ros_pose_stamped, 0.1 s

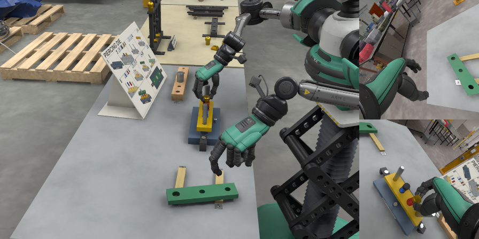R 446 -142 121, 1 0 -100, 98 21 1, 19, tips 15 29 124, 23 64 125, 6 63 126, -11 42 56, -22 42 51. L 497 397 216, 0 1 -100, -98 -19 0, 66, tips 15 -6 125, 24 -87 125, 6 -87 126, -10 -40 66, -22 -39 59. Base. Camera 732 1115 782, -13 -85 -51, -99 14 0
right_pose: {position: {x: 0.4463, y: -0.1416, z: 0.1213}, orientation: {x: 0.630, y: 0.776, z: 0.003, w: 0.001}}
right_gripper: {position: 0.0191}
right_thumb: {thumb_x: 0.0150, thumb_y: 0.0295, thumb_z: 0.1243}
right_index: {index_x: 0.0234, index_y: 0.0644, index_z: 0.1250}
right_middle: {middle_x: 0.0063, middle_y: 0.0627, middle_z: 0.1255}
right_ring: {ring_x: -0.0105, ring_y: 0.0425, ring_z: 0.0558}
right_little: {little_x: -0.0219, little_y: 0.0416, little_z: 0.0510}
left_pose: {position: {x: 0.4965, y: 0.3973, z: 0.2159}, orientation: {x: -0.771, y: 0.636, z: 0.001, w: 0.003}}
left_gripper: {position: 0.0659}
left_thumb: {thumb_x: 0.0153, thumb_y: -0.0063, thumb_z: 0.1245}
left_index: {index_x: 0.0240, index_y: -0.0871, index_z: 0.1255}
left_middle: {middle_x: 0.0065, middle_y: -0.0873, middle_z: 0.1257}
left_ring: {ring_x: -0.0100, ring_y: -0.0403, ring_z: 0.0659}
left_little: {little_x: -0.0216, little_y: -0.0394, little_z: 0.0595}
base: {forward: 0.0000, left: 0.0000, turn_left: 0.000}

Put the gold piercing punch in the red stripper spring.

right_pose: {position: {x: 0.4464, y: -0.1416, z: 0.1150}, orientation: {x: 0.630, y: 0.776, z: 0.003, w: 0.001}}
right_gripper: {position: 0.0040}
right_thumb: {thumb_x: 0.0155, thumb_y: 0.0476, thumb_z: 0.1184}
right_index: {index_x: 0.0220, index_y: 0.0556, index_z: 0.1222}
right_middle: {middle_x: 0.0058, middle_y: 0.0533, middle_z: 0.1220}
right_ring: {ring_x: -0.0107, ring_y: 0.0428, ring_z: 0.0553}
right_little: {little_x: -0.0215, little_y: 0.0415, little_z: 0.0513}
left_pose: {position: {x: 0.4966, y: 0.3974, z: 0.2159}, orientation: {x: -0.771, y: 0.636, z: 0.001, w: 0.002}}
left_gripper: {position: 0.0658}
left_thumb: {thumb_x: 0.0153, thumb_y: -0.0058, thumb_z: 0.1246}
left_index: {index_x: 0.0240, index_y: -0.0869, index_z: 0.1255}
left_middle: {middle_x: 0.0065, middle_y: -0.0879, middle_z: 0.1257}
left_ring: {ring_x: -0.0100, ring_y: -0.0403, ring_z: 0.0658}
left_little: {little_x: -0.0211, little_y: -0.0396, little_z: 0.0586}
base: {forward: -0.0001, left: -0.0002, turn_left: 0.000}
